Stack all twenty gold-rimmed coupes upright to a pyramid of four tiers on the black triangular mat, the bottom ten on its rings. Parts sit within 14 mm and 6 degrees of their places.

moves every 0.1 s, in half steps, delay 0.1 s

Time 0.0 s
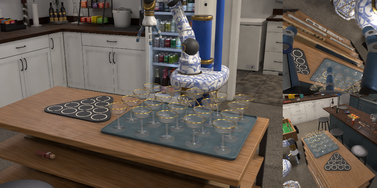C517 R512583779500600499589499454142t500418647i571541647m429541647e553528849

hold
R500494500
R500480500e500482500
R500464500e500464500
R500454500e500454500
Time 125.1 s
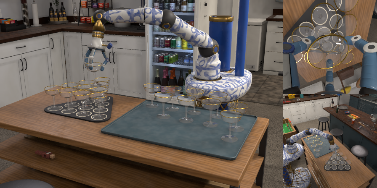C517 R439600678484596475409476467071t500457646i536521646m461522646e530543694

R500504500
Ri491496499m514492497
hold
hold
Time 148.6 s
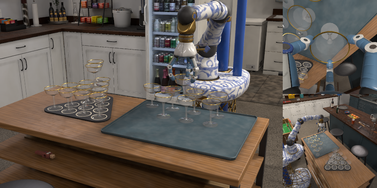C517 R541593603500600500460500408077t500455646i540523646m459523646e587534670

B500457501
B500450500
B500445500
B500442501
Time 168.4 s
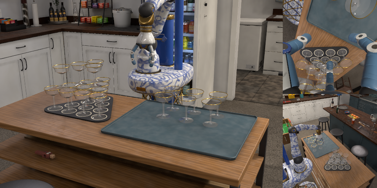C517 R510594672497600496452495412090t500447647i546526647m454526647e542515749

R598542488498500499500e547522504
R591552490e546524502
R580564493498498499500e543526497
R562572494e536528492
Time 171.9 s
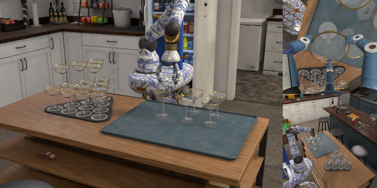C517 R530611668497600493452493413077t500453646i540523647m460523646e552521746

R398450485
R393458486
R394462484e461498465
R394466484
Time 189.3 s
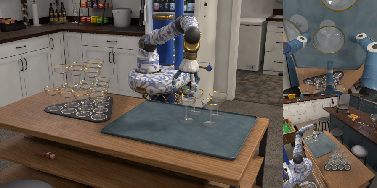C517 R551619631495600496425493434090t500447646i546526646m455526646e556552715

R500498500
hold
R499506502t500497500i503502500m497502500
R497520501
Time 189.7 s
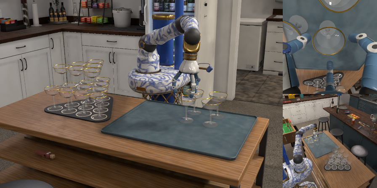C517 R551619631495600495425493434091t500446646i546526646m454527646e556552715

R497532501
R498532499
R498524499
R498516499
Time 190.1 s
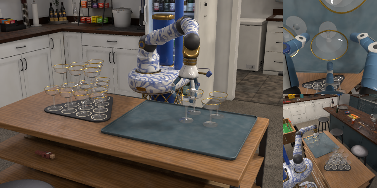C517 R550626631495600495425493434096t500444646i549528646m452528646e557554715

R500508500
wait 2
Rt500503500i498499500m502498500
Rt500509500i493496500m507496500
Rt500512500i489494500m511494500
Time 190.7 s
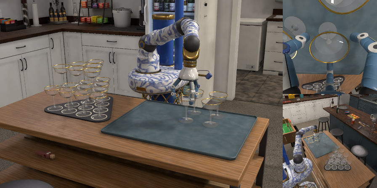C517 R550627631495600495425493434093t500446646i548527646m453527646e557554715

Rt500506500i494497500m506497500
Rt500501500i497498500m504498500
Rt500504499i492496499m508495499
Rt500509499i487493498m513492498
R500482500
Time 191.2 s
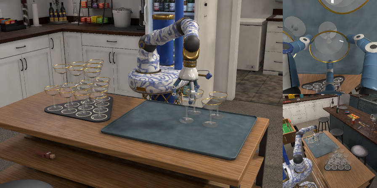C517 R550627631495600495425493434078t500454646i541523646m459523646e557554715

R497464501
R483456507
R465456512500502500500
R439452521e489464515
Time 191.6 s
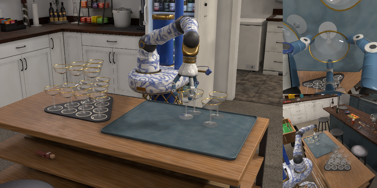C517 R548620632495600495425493434077t500454646i540523646m459523646e555549716

R421446526e484458518
R413442532e478452518
R408442532502500501500e472452516
R406442532e469456513
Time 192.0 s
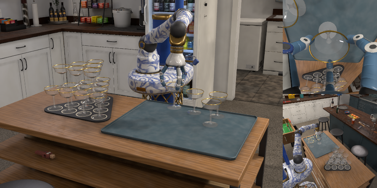C517 R531609637495600495425493434077t500454646i540523646m459523646e551539721

R406444532e467460513
R406444532e465462510
R406442532e462466509
R406442532e460468509
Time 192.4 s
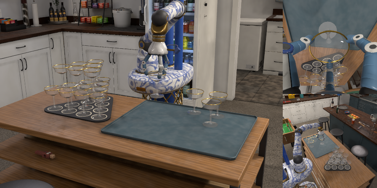C517 R511597644495600495425493434077t500454646i540523646m459523646e543531723

R408444532e458472506
R408444532e457474503
R406444532
R406444532
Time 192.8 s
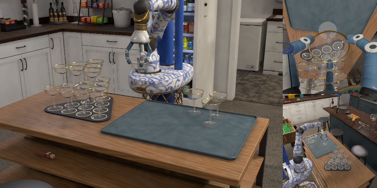C517 R492585651495600495425493434077t500454646i540523646m459523646e534525725

R408446532502502501500
R408446532
R406446532e448494492
R406446532e447498490
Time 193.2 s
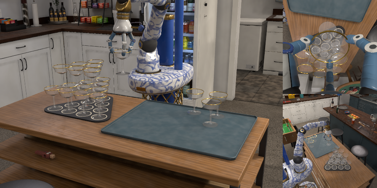C517 R472573657495600495425493434077t500454646i540523646m459523646e522522725

R408450532e440500490
R408452534e434502490
R406454534e428504488
R401460534
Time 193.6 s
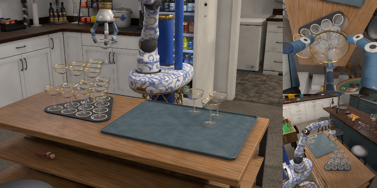C517 R451562664495600495425493434077t500454646i540523646m459523646e508522722

R399468536
R397480535
R397494535502500501500i489493498m513494498
R406516532
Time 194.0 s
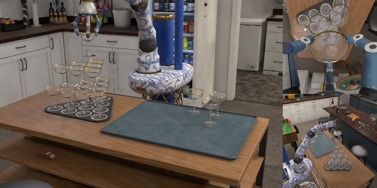C517 R429556672495600495425493434077t500454646i540523646m459523646e489526722

R418532527
R444536520
R467534513e496510492
R486520506
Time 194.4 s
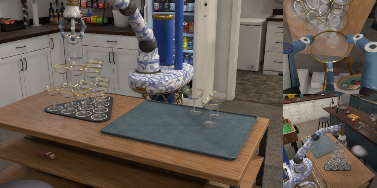C517 R414563677495600496425494434077t500454646i541522646m460523646e481529721

hold
hold
hold
R500500500
R498504499i488494498m511493498
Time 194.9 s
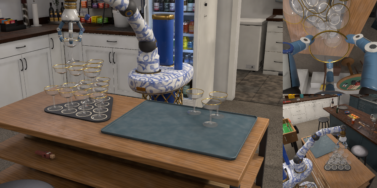C517 R413565678495600496425493434077t500454646i541522646m460523646e482530721

R497506497
R497508497
R496510499
R498510499
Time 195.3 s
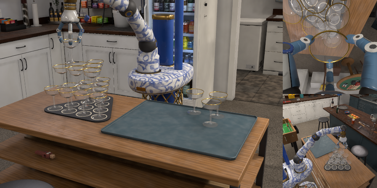C517 R412566677495600496425493434077t500454646i541522646m460523646e482530720

R500510500
R502510501
R502508501
R500506500
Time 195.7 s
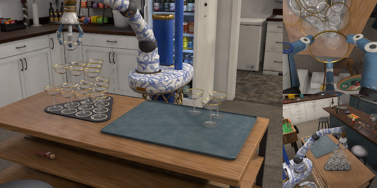C517 R412569677495600496425493434077t500454646i541522646m460523646e483530720

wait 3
Rt500505499i494497499m506496499
Rt500501500i499500500m501500500
Rt500499500i501500500m499500500
Rt500498500i501501500m499501500
Rt500498500i502501500m499501500
Rt500498500i502501500m498501500
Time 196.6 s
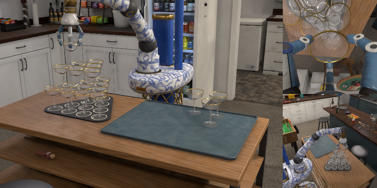C517 R412569677495600496425493434081t500452646i542523646m458524646e483530719

Rt500495500i504503500m496503500
Rt500496500
Ri502502500
hold
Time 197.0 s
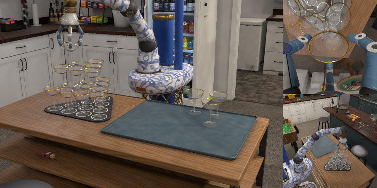C517 R412569677495600496425493434090t500447646i546526646m454526646e483530719

R501492503
R501474503
R506462502
R513466498
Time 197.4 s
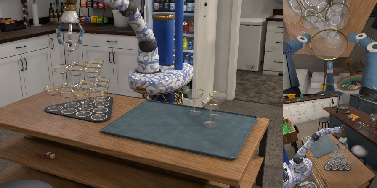C517 R413565678494600496425493434090t500447646i546526646m454526646e481530721

R531478495500498500500
R557490492
R580496491501496498500
R598498488501496498500e589470509
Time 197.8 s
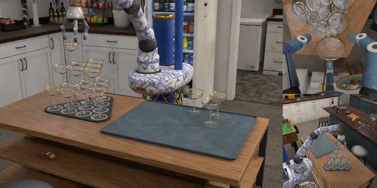C517 R424562676495600496426493433090t500447646i546526646m454527646e491525722

R607502485501496498500
R612502484501494498500
R611504486503494499500
R609506486503496499500
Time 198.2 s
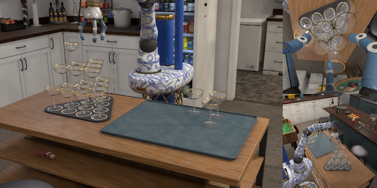C517 R447563673495600496429494430090t500447646i546526646m454527646e510518727

R610508484503496499500e566486529
R609512486503494497500e561490527
R609518486501494496500e556492528
R607522485501496498500
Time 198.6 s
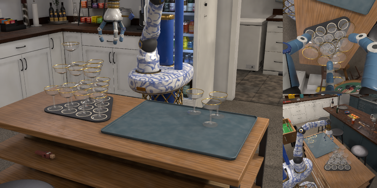C517 R471566669496600497431495428090t500447646i546526646m454527646e524515734

R605528484501496498500
R603536484501494498500
R601542483501494498500
R599546484503494499500e545512510
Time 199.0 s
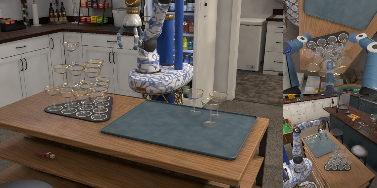C517 R494573666497600497434495425090t500447646i546526646m454527646e534515740

R598550486e546516506
R599552484501496496500e544516507
R599548484501494496500e541518504
R599546484501494498500e541520502
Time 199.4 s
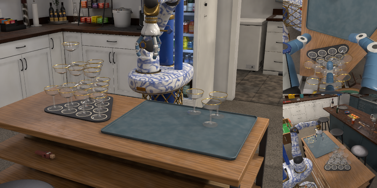C517 R515584663498600499436497423090t500447646i546526646m454527646e544519741

R603544486499494497500e541522502
R603542486499494497500
R601544485501494498500
R600546483501496498500
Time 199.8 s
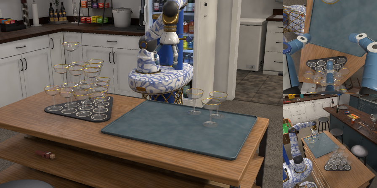C517 R537594660498600499440498420090t500447646i546526646m454527646e553525741

R600550483501496498500
R595556485499494497500e539540489
R581566487499494497500e539542489
R562576490501494498500e531540487
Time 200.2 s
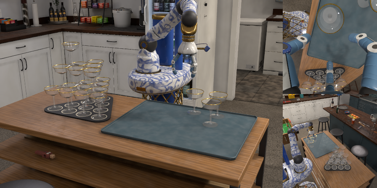C517 R557606657499600500442499418090t500447646i546526646m454527646e561533738

R540574491e523534486
R520560496499498497500e515524492
R506538500499498497500
R500516500
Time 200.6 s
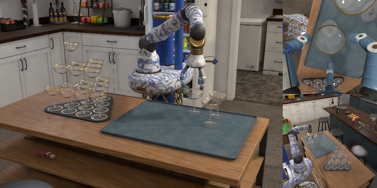C517 R563619656500600500444500417090t500447646i546526646m454527646e565539736

hold
hold
hold
R500516500t500497500i503502500m498501500
R502530501
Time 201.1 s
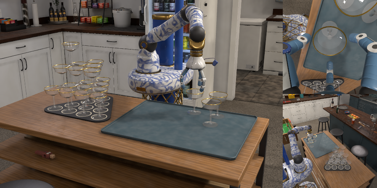C517 R563620656500600500444500417090t500447646i546526646m454527646e565540735

R502530501m498501500
R500522500
R498514499
R500508500
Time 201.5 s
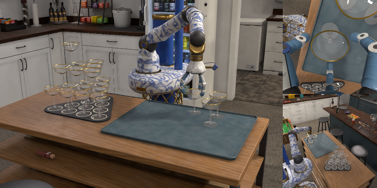C517 R563626656500600500444500417096t500444646i549528646m452528646e566541734

hold
hold
hold
Rt500506500i495497500m505497500
Rt500512500i490494500m510494500
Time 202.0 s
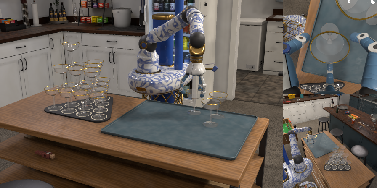C517 R564627656500600500444500417095t500444646i548528646m452528646e566541734

Rt500512500i489494500m511494500
Rt500502500i496498500m504498500
Rt500504499i493497499m508495499
Rt500509499i488493498m513492498
R498488499t500510499i487493498m514491498
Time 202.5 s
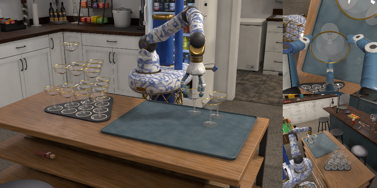C517 R564627656500600500444500417078t500453646i540523646m459524646e566541734

R497468501
R492444504
R482420505e485470514
R462410509
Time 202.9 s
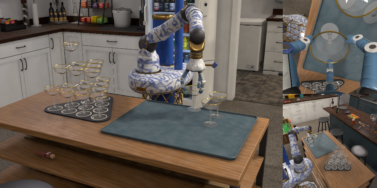C517 R562618656500600500444500417076t500454647i540522646m460523647e564537737

R441414515
R423426520
R411436523
R406444526e462462515
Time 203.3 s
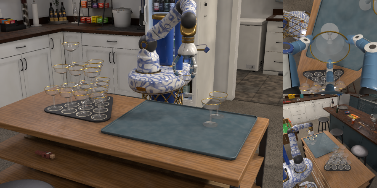C517 R549601659500600499445499417076t500454647i539522646m460523647e555526741

R402448526e462466514
R402452526e460468513
R399452528e457470510
R397452527m513491497
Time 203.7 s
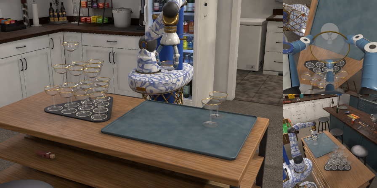C517 R528590665501600499445499417076t500454647i539522646m460523647e547519745

R397454527
R400456526502500501500
R399456528
R399456528e461486496
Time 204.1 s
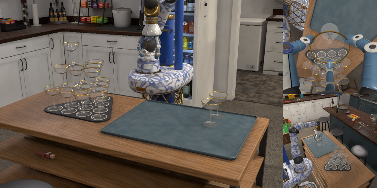C517 R507580671501600499445500417076t500454647i539522646m460523646e536513747

R400456526
R400458526501502503500
R399458528
R400456526
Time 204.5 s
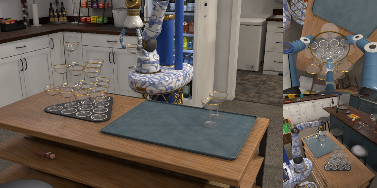C517 R485571676500600500444500417076t500454647i539522646m460523646e527511745

R401456524i489493498m512490497e460502475
R400458526502500501500e459506469
R400460526e452510464
R398468525e448512465
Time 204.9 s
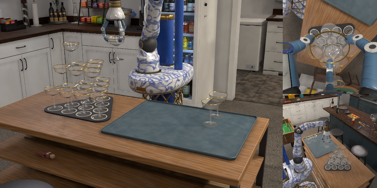C517 R463562682501600500445500417076t500453647i539522646m460522646e517512739

R396478524e442516463
R398492525e443518468
R406512526e448518471
R426526521
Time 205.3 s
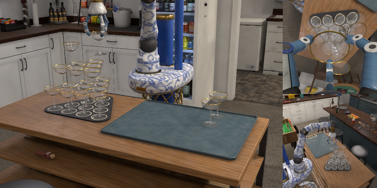C517 R441558687501600500445500417076t500453647i539522646m459522646e504516732

R454530513
R479524508
R492510504
hold
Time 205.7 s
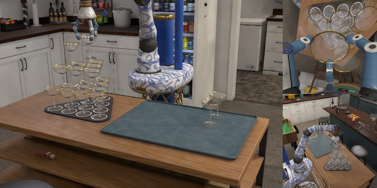C517 R432564690501600500444500417076t500453647i539522646m459522646e501517730

hold
hold
R502502501
R502506501
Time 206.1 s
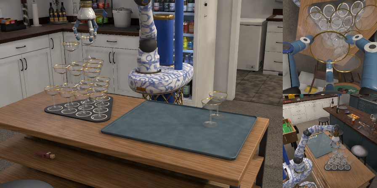C517 R432564690500600500444500417076t500453647i539522646m459522646e502517730

R502508501
R501510498
R501510498
R500510500
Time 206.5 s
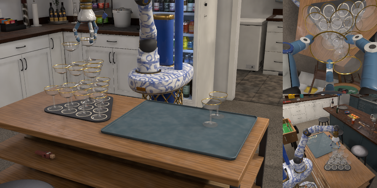C517 R432567689500600500444500417076t500453647i539522646m459522646e502517730

R499510502
R500510500
R500508500
R500506500
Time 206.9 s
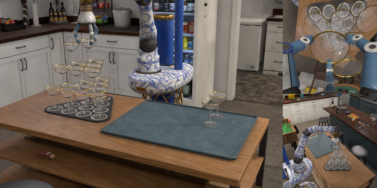C517 R433569689500600500444500417076t500453647i539522646m459522646e503517730

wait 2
Ri490494498m511491498
Rt500505499i495497499m505495499
Rt500499500i500500501m500500501
Ri501501500m499501500
Rt500499500i502501500m499501500
Rt500498500m499501500
Rt500497500i503501500m498501500
